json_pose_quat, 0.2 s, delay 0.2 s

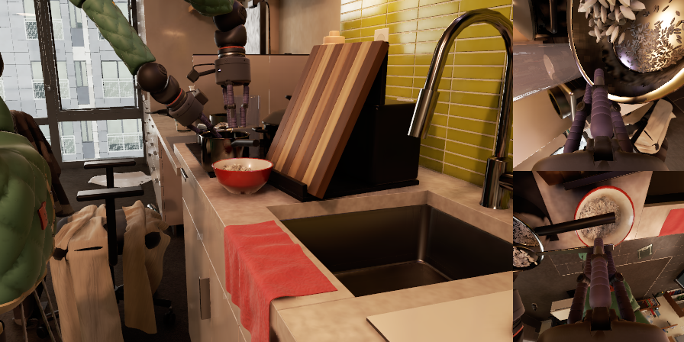R 593 53 1071, 0 -16 -99, 50 -86 14, 20. L 588 286 1005, 70 21 -68, -34 -74 -58, 14. Camera 353 -933 1205, 27 93 -24, 96 -28 0
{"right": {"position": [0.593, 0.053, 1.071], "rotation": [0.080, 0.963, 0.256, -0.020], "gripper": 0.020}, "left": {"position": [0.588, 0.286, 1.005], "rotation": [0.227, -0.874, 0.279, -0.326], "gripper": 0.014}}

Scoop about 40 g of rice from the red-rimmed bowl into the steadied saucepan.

{"right": {"position": [0.601, 0.089, 1.100], "rotation": [0.252, 0.925, 0.285, -0.012], "gripper": 0.000}, "left": {"position": [0.589, 0.287, 1.004], "rotation": [0.235, -0.873, 0.279, -0.323], "gripper": 0.007}}
